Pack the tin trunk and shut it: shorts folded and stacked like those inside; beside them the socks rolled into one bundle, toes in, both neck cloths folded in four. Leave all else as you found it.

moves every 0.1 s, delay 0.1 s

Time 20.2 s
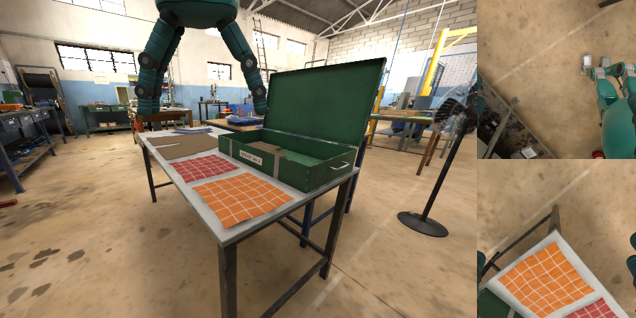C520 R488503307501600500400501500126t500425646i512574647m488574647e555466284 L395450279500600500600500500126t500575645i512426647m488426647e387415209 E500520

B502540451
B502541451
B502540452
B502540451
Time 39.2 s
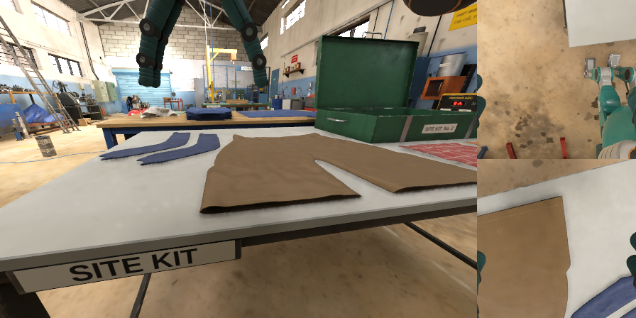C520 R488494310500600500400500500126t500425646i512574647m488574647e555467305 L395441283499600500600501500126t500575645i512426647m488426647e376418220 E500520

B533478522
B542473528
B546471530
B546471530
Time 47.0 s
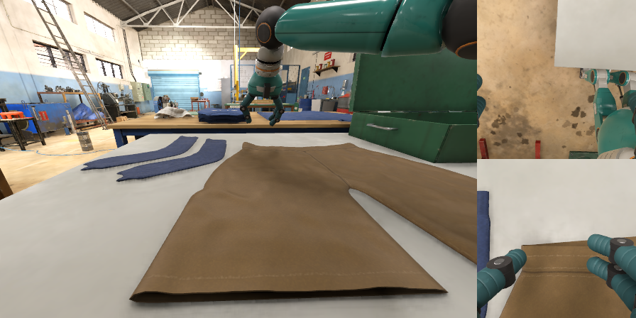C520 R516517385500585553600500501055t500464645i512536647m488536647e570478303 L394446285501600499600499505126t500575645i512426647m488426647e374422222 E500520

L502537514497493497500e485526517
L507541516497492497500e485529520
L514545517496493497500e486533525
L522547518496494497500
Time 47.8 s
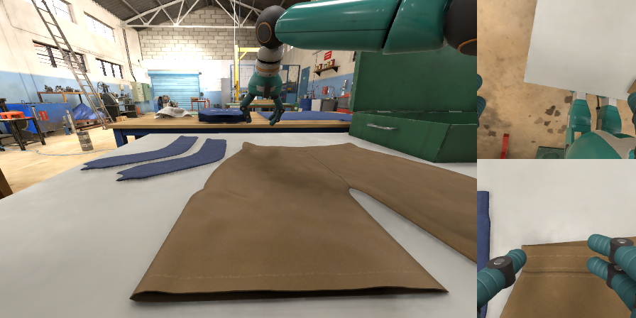C520 R516517385500585553600500500055t500464645i512536647m488536647e570477303 L408482298510599490597492523126t500575645i512426647m488426647e364448244 E500520

L560539507499501501500e515526546
L563535501500503502500e521523548
L563530495502504502500e526518546
L562526490503505502500e530515544
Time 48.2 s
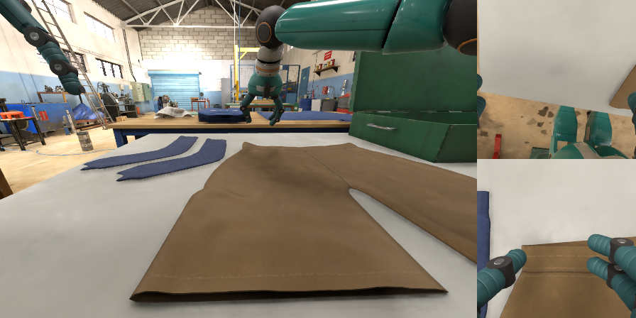C520 R516518385500585553600500500055t500464645i512536647m488536647e570477303 L433499300509599487597494522126t500575645i512426647m488426647e370460264 E500520

L558523484503505502500e533511541
L553519481504506502500e535505537
L547517478504506502500e536503533
L541514476504506502500e536500529
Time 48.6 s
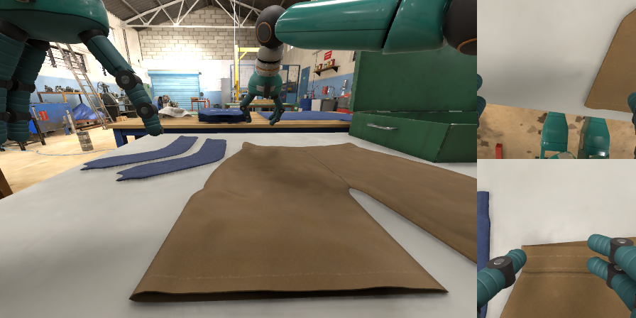C520 R516517385500585553600500500055t500464645i512536647m488536647e570477303 L459509294504600491599497513126t500575645i512426647m488426647e385464283 E500520

L534512476504505501500e533498523
L526510478504505501500e528496518
L520508481503505501500e525497515
L515507484502504501500e521496511
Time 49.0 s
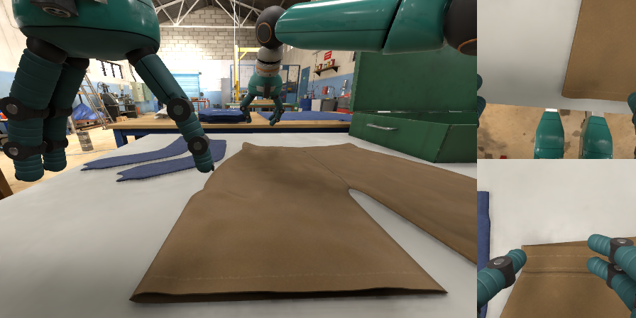C520 R516517385500585553600500501055t500464645i512536647m488536647e570477303 L474515284501600497600499505126t500575645i512426647m488426647e399464294 E500520

L510505488502503500500
L506503493
L503502497
L501500499500500500500
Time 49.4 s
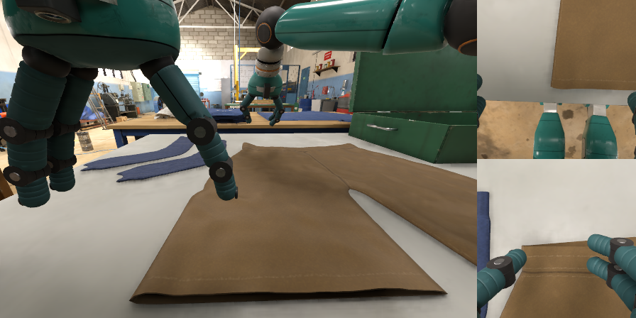C520 R516518385500585553600500500055t500464645i512536647m488536647e570477303 L479518278500600500600500501126t500575645i512426647m488426647e406464297 E500520

hold
hold
Lt500499500i500501500m500501500
R499501500 L500501500t500497501i500502501m500502501
R499502500499500499500 L501502500t500492503i500506502m500506502
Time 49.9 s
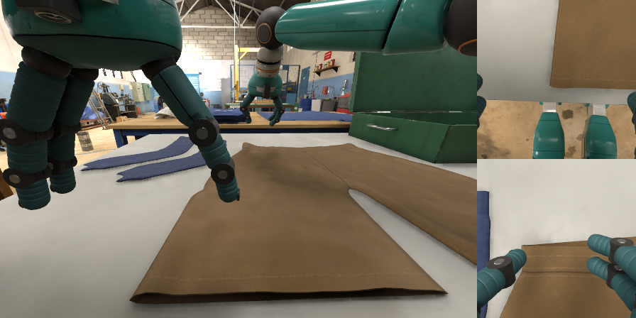C520 R516518385500585553600500501055t500464645i512536647m488536647e570477303 L479518278500600500600500501126t500574646i512427647m488427647e407464297 E500520

R498505500498500499500 L502503500t500498501i500502501m500502501
R497506500498500499500 L502504500t500491503i500507502m500507502
R497506500498500498500 L502504500t500501498i500500499m500500499
R496506500498500498500 L503504500t500500498i500501499m500501499
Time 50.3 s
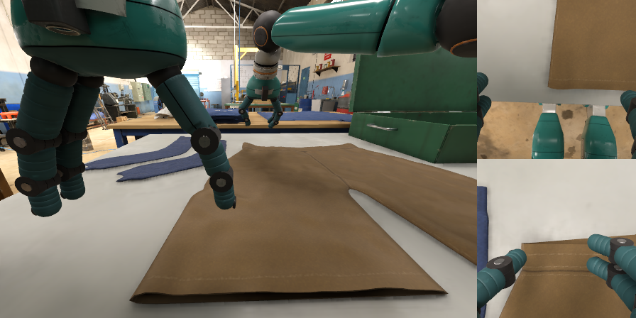C520 R515520385501586551600498500055t500464645i512536647m488536647e568477304 L480519278500600500600500500119t500567648i512432648m488432648e407464298 E500520

R496506499498500499500 L503504500t500502497i500500498m500500498
R497506499498500499500 L502504500t500498499i500502499m500502499
R497506500498500498500 L502504499t500496499i500503499m500503499
R496506500498500498500 L503504499t500495500i500504500m500504500
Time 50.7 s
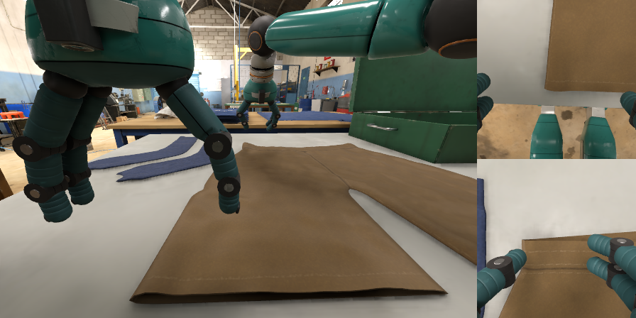C520 R514522385503588548600496501055t500464645i512536647m488536647e565478304 L481521278500600500600500501117t500568646i512433647m488433647e408466298 E500520

R497506500498500498500 L503504500i500504500m500504500
R497506500498500499500 L502504500t500496500i500505500m500505500
R497506499498500499500 L502504500t500498500
R497505500498501498500 L503504500t500494500i500504500m500504500
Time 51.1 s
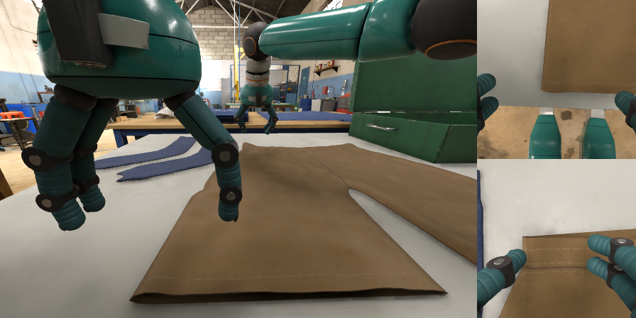C520 R512525385505589545600494501055t500464645i512536647m488536647e561478304 L482522278500600500600500501106t500562646i512439647m488439647e410467299 E500520

R497506500498501498500 L503504500t500493500i500505500m500505500
R496506499498500499500 L502504500
R498507500 L502504500t500494500i500505500m500505500
R499507500499500500500 L503504500i500505500m500505500
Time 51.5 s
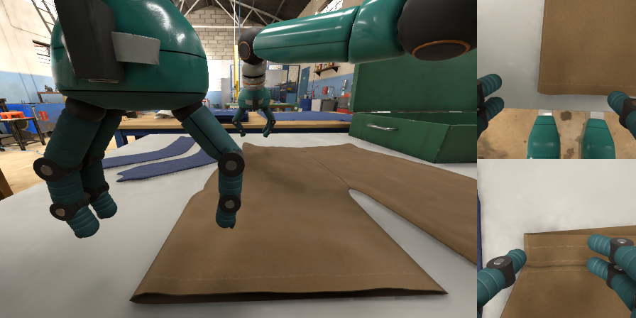C520 R511527385507590543600492500055t500464645i512536647m488536647e557478304 L483524278500600500600500501095t500555646i512444647m488444647e411468299 E500520

R500507500 L503504499t500494500i500505500m500505500
R500507500 L502504499t500497500i500505500m500505500
R500507500 L502505500t500494500i500505500m500505500
R500507500 L503505500t500496500i500505500m500505500
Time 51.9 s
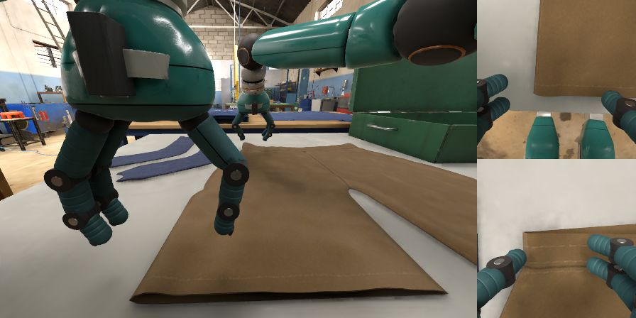C520 R511531385507590542600492500055t500464645i512536647m488536647e556480304 L484526278500600500600500501084t500550646i512450647m488449647e412470300 E500520

R499506500 L503505500t500494500i500505500m500505500
R499507500 L502507500500500501500i500505500m500505500
R499507500 L502512500t500495500i500505500m500505500
R500507500 L502516500i500505500m500505500
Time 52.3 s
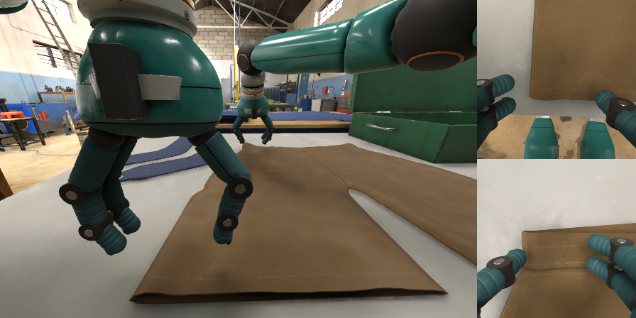C520 R510533385507590542600492500055t500464645i512536647m488536647e555481304 L485529278499600500600501501072t500544646i512455647m488455647e414472300 E500520

R500507500 L502518500t500496500i500505500m500505500e503509500
R500507500 L502517500t500496500i500505500m500505500
R499505500 L501513500t500495500i500505500m500505500
R499503500 L501510500i500503500m500503500
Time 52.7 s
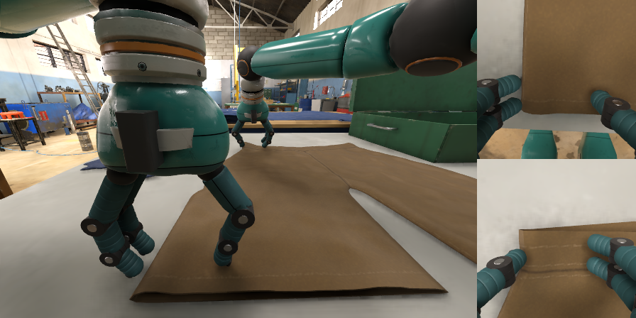C520 R510536385507590542600492500055t500464645i512536647m488536647e555482303 L486536277499600500600501501061t500539646i512461647m488461647e415475300 E500520

R500502500 Lt500487498i500510499m500510499
L500502500t500496500i500503500m500503500
Lt500502500i500500501m500500501
Li500497501m500497501
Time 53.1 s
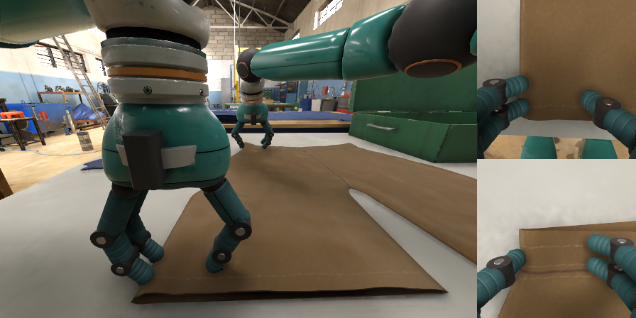C520 R510537385507590542600492500055t500464645i512536647m488536647e555483303 L486538278500600500600500501047t500531645i512467646m488467646e415477300 E500520

Li500498500m500498500
R500502500 L500501500
R500505500 L500503500
R500506500 L500504500
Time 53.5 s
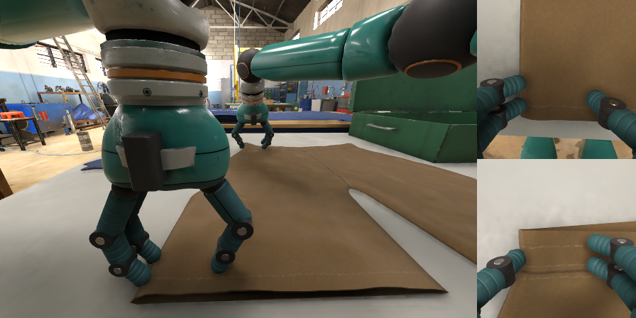C520 R510537385507590542600492500055t500464645i512536647m488536647e555483303 L486538278500600500600500501054t500536645i512465647m488465647e415477300 E500520

hold
hold
Rt500501500i500499500m500499500 L500502500t500500501i500501500m500501500
R501502500500500499500t500504500i500497500m500497500 L501502500t500497500i500503499m500503499
R502502500t500512498i500491499m500491499 L502502500t500490499i500508499m500508499
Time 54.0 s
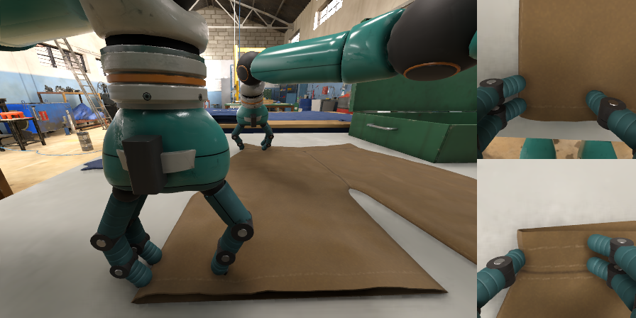C520 R510538385507590542600492500055t500464645i512536647m488536646e554484303 L486538278500600500600500501054t500535645i512465647m488464647e415478300 E500520

R502502500500500499500t500523494i500482496m500482496 L502502500t500480495i500516497m500516497
R503502500500500499500t500530489i500476493m500474493 L501502500t500472491i500522495m500522495
R502501500500500499500t500523491i500480494m500478494 L501501500t500477492i500519495m500519495
R502500501500500499500t500510498i500489498m500487498 L502500500t500489498i500511498m500511498
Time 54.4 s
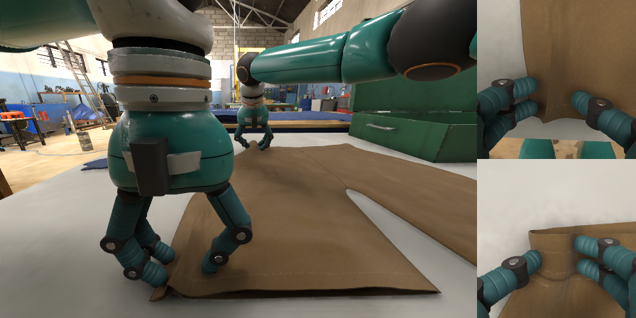C520 R511539385509590542599490501018t500485640i512519643m488521643e554484303 L487539278500600500600500501021t500517641i512479644m488479644e416478300 E500520

R502500501500500499500t500499504i500498502m500497502 L503500500t500501503i500503501m500503501
R502500500500500499500t500497504i500500502m500499502 L503500500t500505505i500499503m500499503
R503500500500500499500t500495503i500503502m500502502 L502500500t500507504i500497502m500496502
R503501501500500498500t500492504i500505503m500506503 L502500500t500510504i500494503m500493503
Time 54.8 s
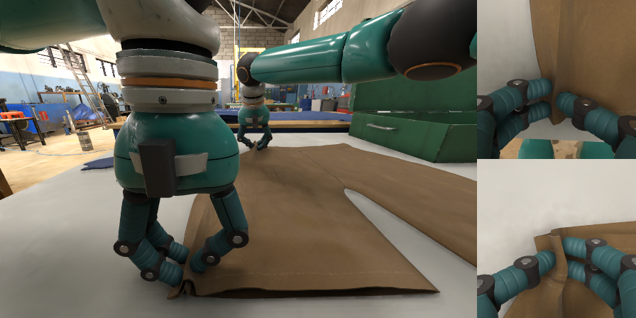C520 R512539385511590542599488501005t500490641i512513643m488512643e555484303 L488539277500600500600500501004t500509640i512488643m488488643e417478301 E500520

R503501501t500490504i500507503m500508503 L503500500t500512504i500491503m500491503
R502501500500500499500t500494503i500503502m500505503 L503500500t500508503i500495502m500495502
R503502500500500499500t500496502i500501501m500504502 L502501500t500505502i500497501
R503502500t500501501i500497500m500499501 L502501501t500500501i500501501m500502501
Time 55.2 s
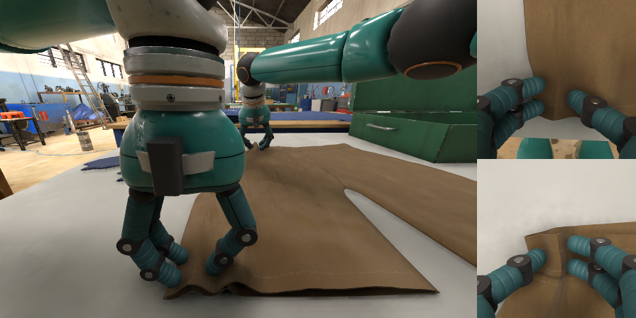C520 R513538385512590542599486501019t500482645i512518646m488517646e555483303 L489538277500600500600500501021t500519645i512481646m488481646e418478301 E500520

R504502500500500498500t500507498i500494498m500496499 L502502501t500495499i500505499m500504499
Rt500517493i500488496m500488496 L503502501t500487495i500511496m500511496
R503502500t500525487i500481492m500482492 Lt500478490i500518493m500518493
R503502500500500499500t500523487i500482492m500481492 L502501500t500477488i500519492m500519492
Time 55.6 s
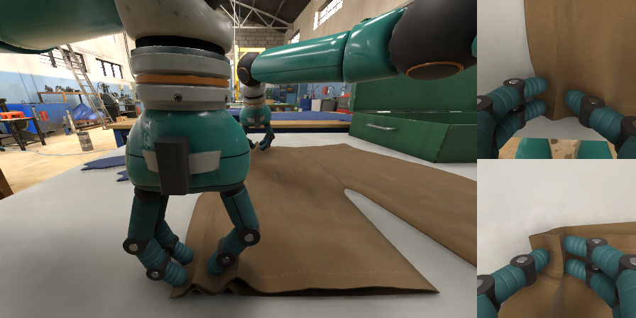C520 R514538385514589543599484501008t500488643i512513645m488513645e555483303 L490539278500600500600500501012t500514644i512485645m488485645e419479301 E500520

R503501500500500498500t500521488i500483492 L502500499t500482491i500516494m500515494
R502501500m500483493 L503500500t500482490i500515494m500515494
R502501500500500499500 Lt500481490i500516493m500516494
R503501500500500499500t500521488 L502500500t500481489i500517492m500516493
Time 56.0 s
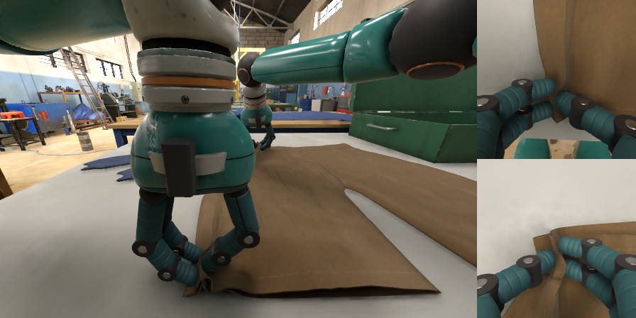C520 R516539385516589543598482501001t500492642i512509644m488510644e555484303 L491539278500600500600500501000t500507641i512491644m488491643e420479301 E500520

Rm500483492 L503500500t500480488m500516492
Lm500517492
L501501500i500517492
hold
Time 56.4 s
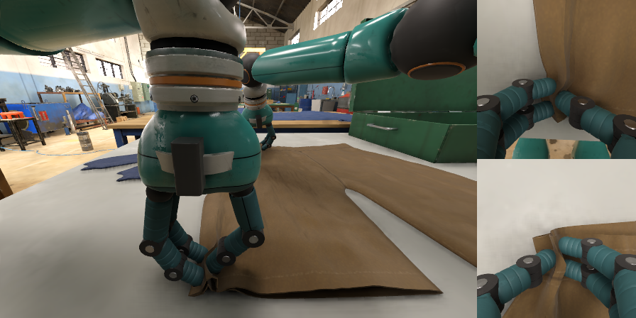C520 R516539385517589543598481501001t500491642i512509644m488510644e555484303 L492539278500600500600500501000t500507642i512492644m488492644e421479302 E500520

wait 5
R501497501 L502496500
R503493501500500502500 L503490500
R504487501500500503500e511492502 L504483500i500517492
R505484500500500504500e513490502 L505479500
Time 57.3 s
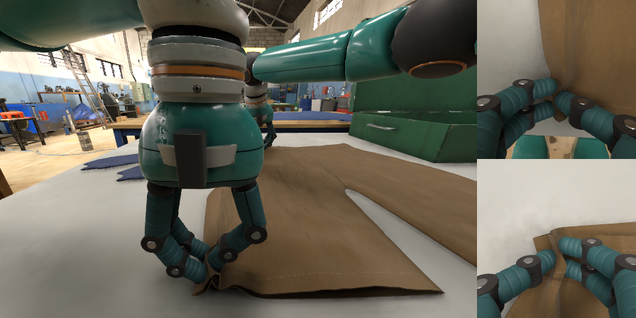C520 R517537385516589542598482501001t500492642i512509644m488510644e556483303 L493537278500600500600500501000t500507641i512492644m488493644e422478302 E500520

R506482500500500504500 L507478500t500480488
R508483500500500505500 L508478500i500517492
R509485500500500506500 L508479500
R510484500500500507500i500483492 L509479501
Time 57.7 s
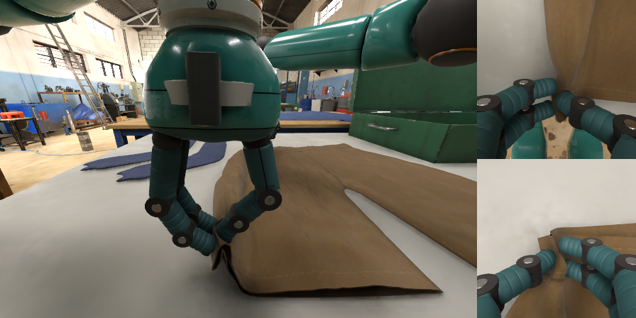C520 R519530385510590542599488501001t500491642i512509644m488510644e563480304 L495528278500600500600500501000t500507642i512493644m488493644e425472303 E500520

R510484500500500508500 L510479500
R511484500500500509500 L510480500
R511485500500500509500 L511480501
R512486500500500509500 L512480501
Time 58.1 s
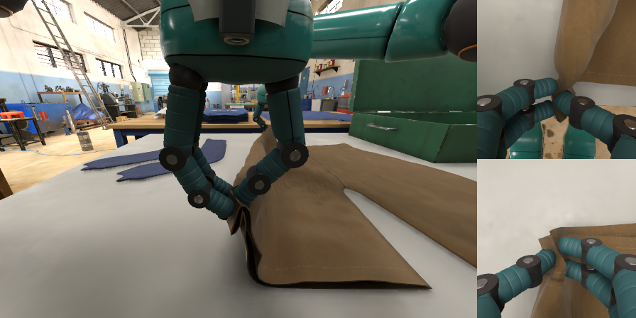C520 R523524384500591542600500501001t500491642i512509644m488510644e571479303 L499519278499600500600501501000t500507642i512493644m488493644e430467304 E500520

R511486500500500509500 L513480501
R512486500500500508500 L512481501
R510489499500500507500t500522487 L510484501
R507492499500500505500 L507489501
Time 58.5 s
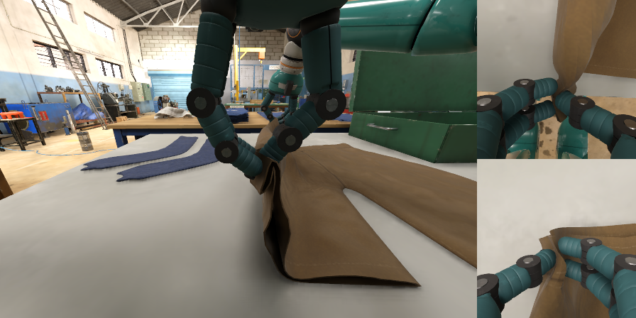C520 R528517384488590542599513500001t500491642i512509644m488510644e579478301 L504510278499600500600501501000t500507642i512493644m488493644e435461305 E500520

L503495501
hold
Lt500479488
hold
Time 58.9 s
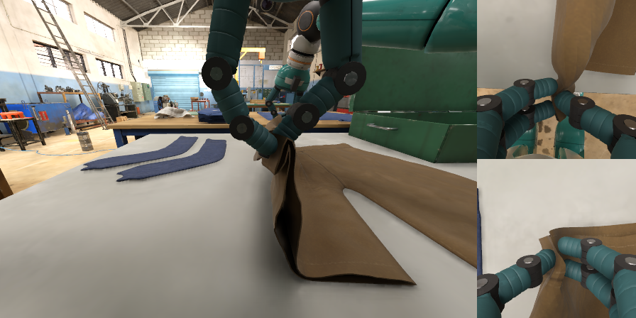C520 R530515384484589542598517500001t500492642i512509644m488510644e582478300 L506507279499600500600501501000t500507642i512493644m488493644e437459305 E500520

hold
Lm500517492
hold
Li500518491
hold
B499497501
B499493503
R501499500 B498488506
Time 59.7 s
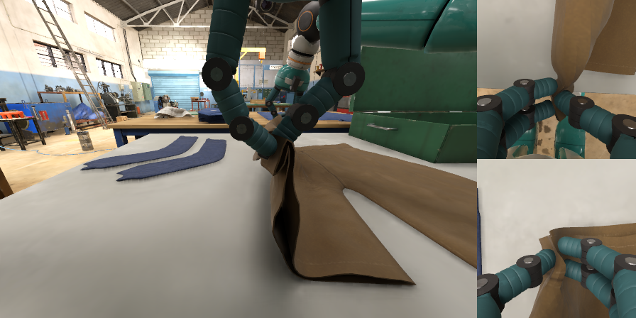C520 R530515384484589542599517500001t500492642i512509644m488510644e582478300 L506507279499600500600501501000t500507642i512493644m488493644e437459305 E500520

B498483509
B497479511
R501500500 B497475513
B496471514
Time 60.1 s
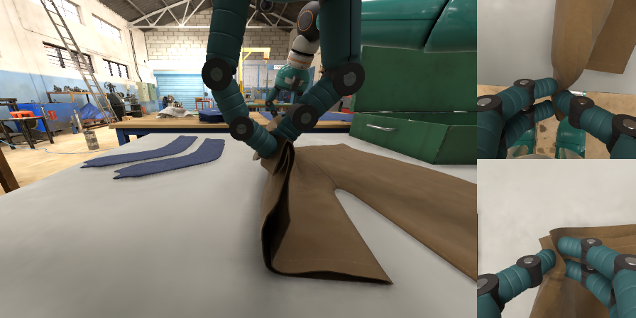C520 R530515384484589542599517500001t500492642i512509644m488510644e581478300 L506507279499600500600501501000t500507642i512493644m488493644e436459305 E500520

B496468515
B495466517
B495465518
B495463519
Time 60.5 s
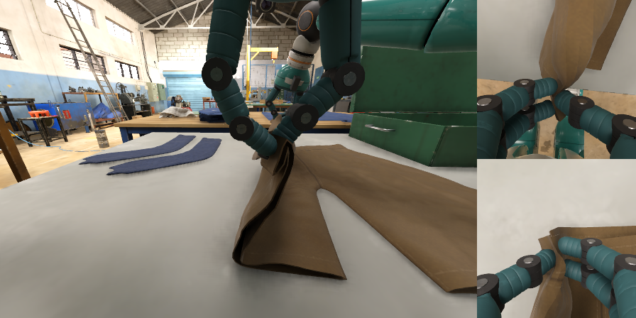C520 R530515384484589542599517500001t500492642i512509644m488510644e581478300 L506507279499600500600501501000t500507642i512493644m488493644e436460305 E500520

B496462518
B496462518
B495463518
B495465518
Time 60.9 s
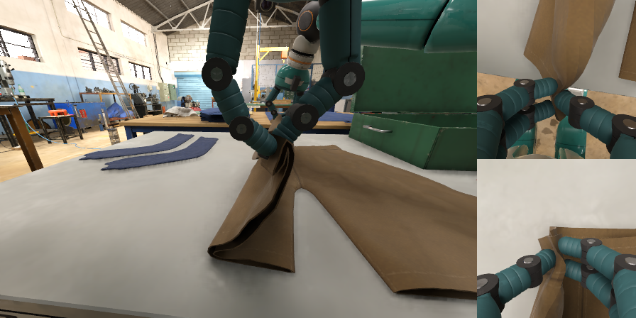C520 R530515384484589542599517500001t500492642i512509644m488510644e580478300 L506507279499600500600501501000t500507642i512493644m488493644e436459305 E500520

B496468517
B496471515
B496473513
B497476512
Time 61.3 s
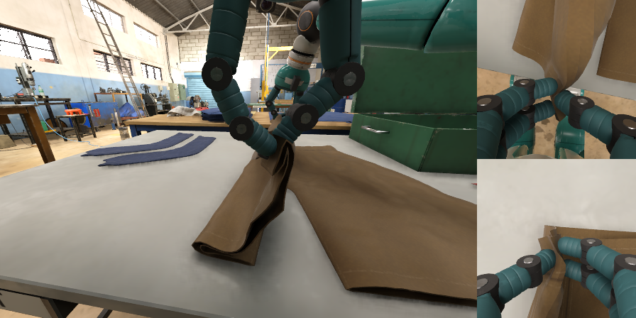C520 R530515384484589542599517500001t500492642i512509644m488510644e581478300 L506507279499600500600501501000t500507642i512493644m488493644e436459305 E500520

B498480510
B498485507
L499500500 B498490505
B499495503
